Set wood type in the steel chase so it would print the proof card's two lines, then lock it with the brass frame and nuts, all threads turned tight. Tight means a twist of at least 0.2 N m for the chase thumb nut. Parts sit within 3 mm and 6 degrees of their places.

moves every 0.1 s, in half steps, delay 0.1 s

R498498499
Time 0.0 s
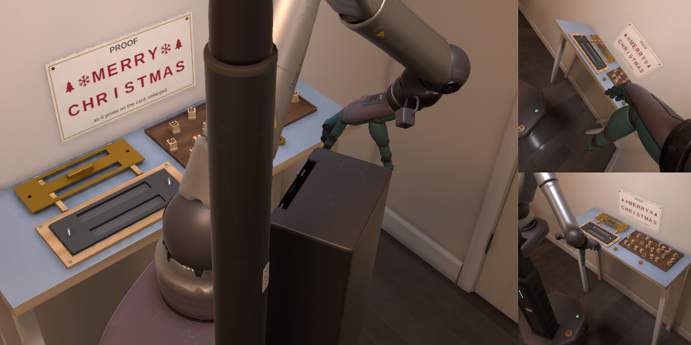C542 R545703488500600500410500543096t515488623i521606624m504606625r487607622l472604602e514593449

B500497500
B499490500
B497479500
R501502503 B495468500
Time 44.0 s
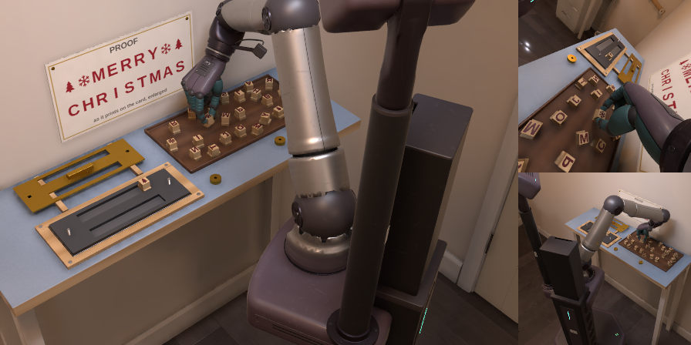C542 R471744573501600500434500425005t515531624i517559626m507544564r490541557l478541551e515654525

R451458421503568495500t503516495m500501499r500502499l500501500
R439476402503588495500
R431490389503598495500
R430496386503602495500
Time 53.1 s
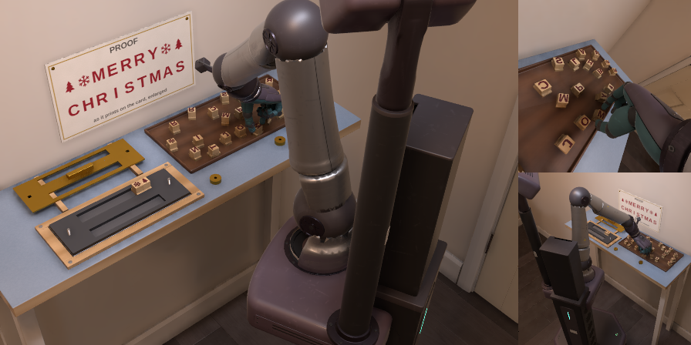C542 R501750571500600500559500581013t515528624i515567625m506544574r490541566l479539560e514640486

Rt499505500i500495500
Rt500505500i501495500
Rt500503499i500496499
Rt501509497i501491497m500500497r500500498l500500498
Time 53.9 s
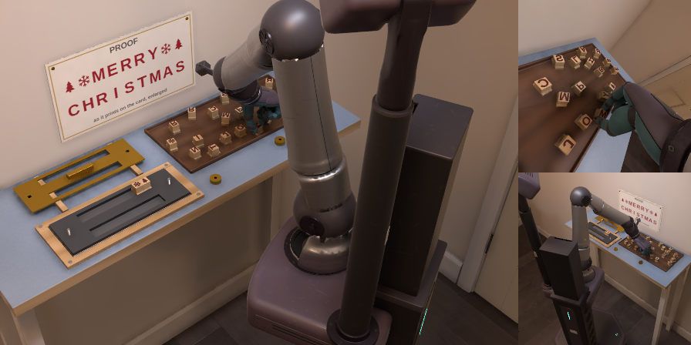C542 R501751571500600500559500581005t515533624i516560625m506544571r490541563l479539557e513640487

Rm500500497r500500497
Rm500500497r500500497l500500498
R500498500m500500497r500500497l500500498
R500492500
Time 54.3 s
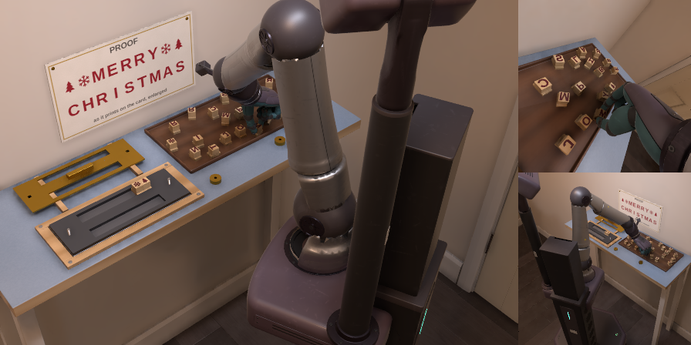C542 R501751571500600500559500581005t515533624i517561625m506544567r490540559l479540554e513640487

R501484498m500500497r500501498l500501498
R499464497
R495446492500496500500
R475438479499486502500m500501498r499501499l500501499
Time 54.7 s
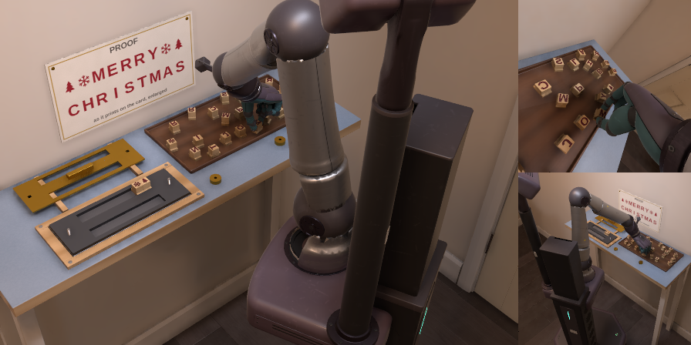C542 R501747571501600500559500581005t515533624i517561625m507544564r491541557l479541552e515639486

R452442460498472503500
R422460436496456502500
R401478417496444502500t503515495r500501499
R389492407494436501500
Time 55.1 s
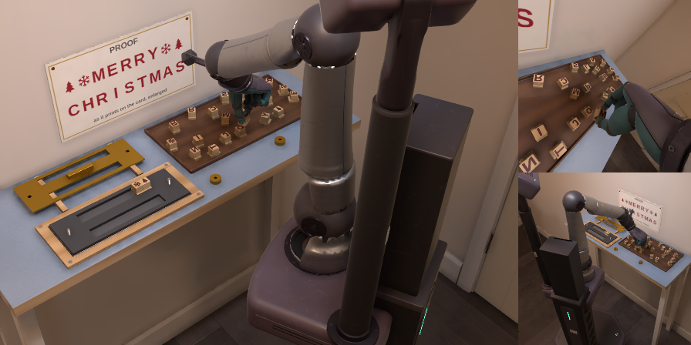C542 R492738563499600499543501590005t515533624i517561625m507545563r490542556l478541551e526638479

R385498405494434501500
R384498404492434502500
R384500404492434502500
R384500404493434500500
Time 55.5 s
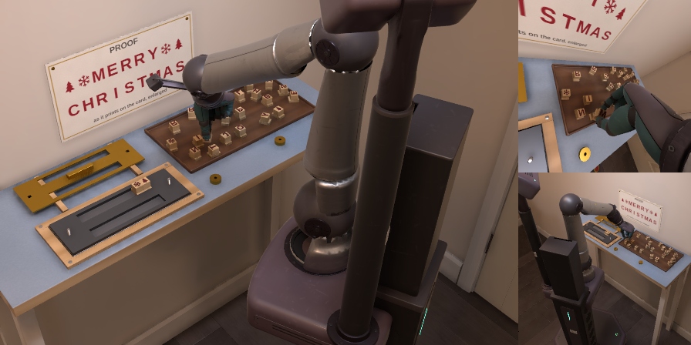C542 R471738547500600495505505600005t516533624i517561625m507545563r490543556l478541551e532637476

R384500404493432500500
R382504405493432500500
R382508405493434500500
R389518410494438498500
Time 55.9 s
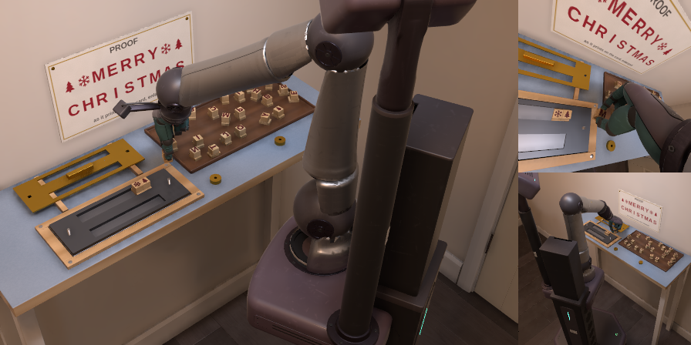C542 R451738530504600492465509593005t516533624i517561625m507545563r490543556l478541551e530637477

R400524419494444498500
R428524442496458500500
R454518464497474501500
hold
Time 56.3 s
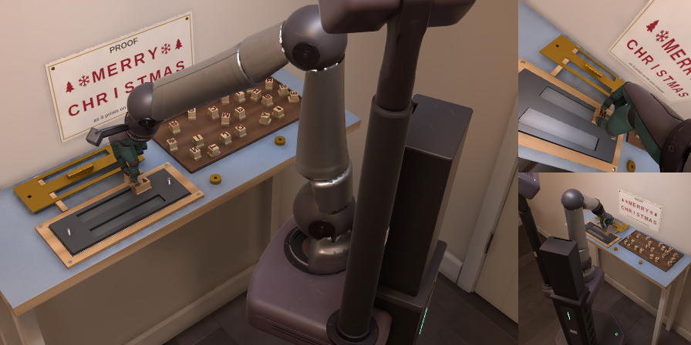C542 R435742517508599491439512578005t516533624i517561625m507545563r490543556l478541551e521638478

R494502494
hold
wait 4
R503498502
hold
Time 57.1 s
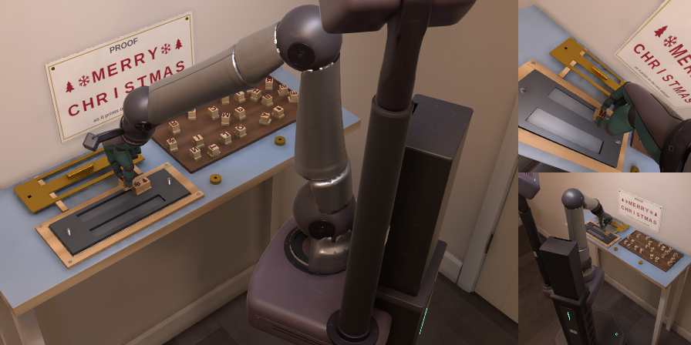C542 R434743515508599491436512576005t516533624i517561625m507545563r490543556l478541551e519638479

hold
R503500502
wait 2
R506508502503500499500
R509518501506502499500
R510526499
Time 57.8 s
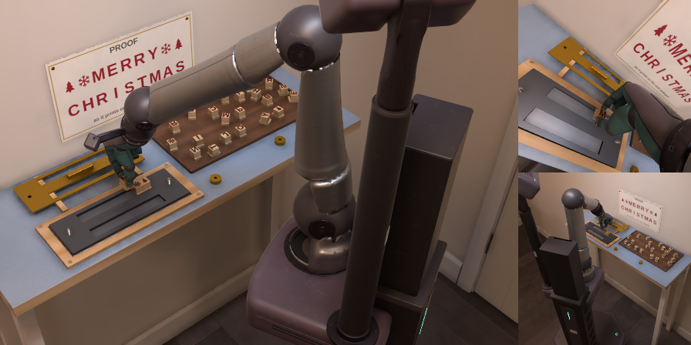C542 R434744516508599492437512576005t516533624i517561625m507545563r490543556l478541551e519638479

R509526501
R505520503502500501500
R502516504
R502510504503500502500
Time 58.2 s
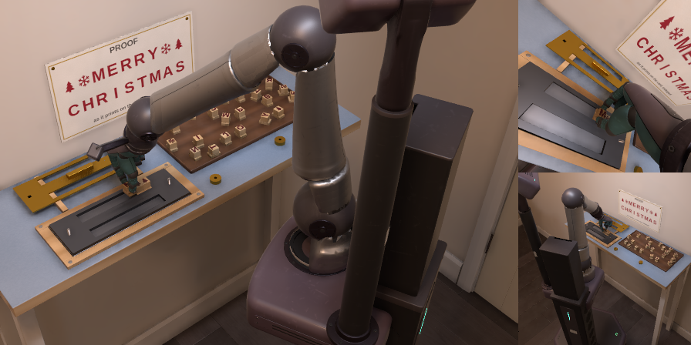C542 R435748516508599493437510577005t516533624i517561625m507545563r490543556l478541551e517639479

R501506503505500503500
R504504500509500508500
R507504497512500510500
R508506495514500511500
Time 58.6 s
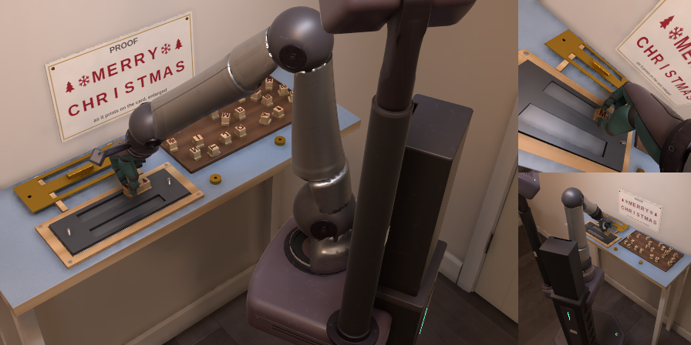C542 R435749516506600497437506577005t516533624i517560625m507545563r490543556l478541551e516639478

R505506496511500509500
R504504498
R503502499502500504500
Rt503516495
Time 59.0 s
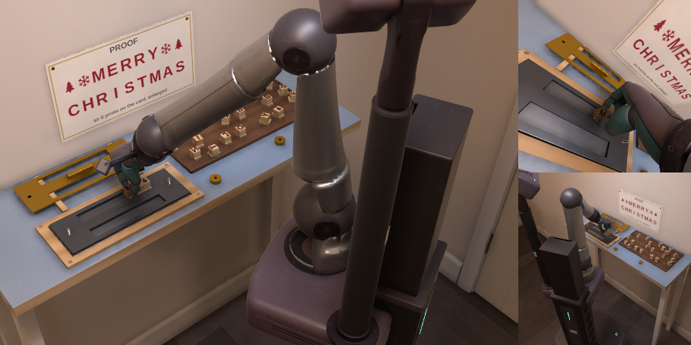C542 R435750516500600503437498577005t516533624i517561625m507545563r490543556l478541551e517639477

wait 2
Rt502512497i501488496
Rt501504499i500496499
Rt500499500i500501500
Rt500497500i500503500
Rt500496500i500504500
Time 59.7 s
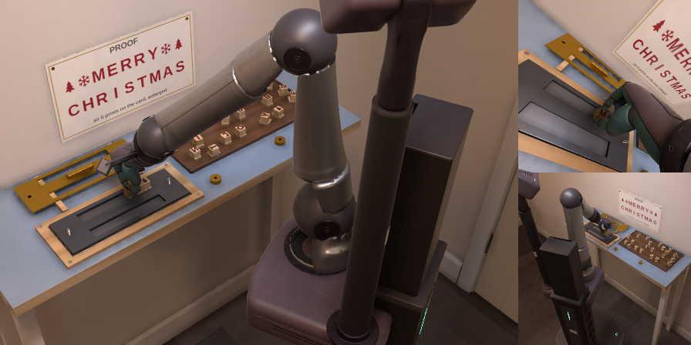C542 R435750516500600503437498577007t516532624i516562626m507545563r490543556l478541551e517639477

hold
Rt500496500
Rt500496500
hold
